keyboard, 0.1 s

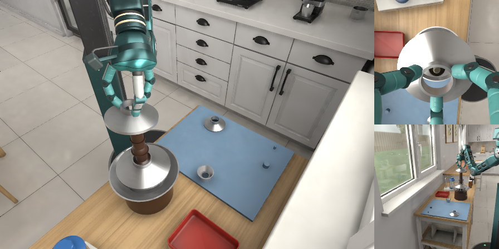R -126 353 421, -13 97 -18, -41 11 91, 42, tips 0 -30 151, 27 15 152, -24 14 151. Base. Camera 750, 0 71 71, 100 0 0

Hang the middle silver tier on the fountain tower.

> f13 x15
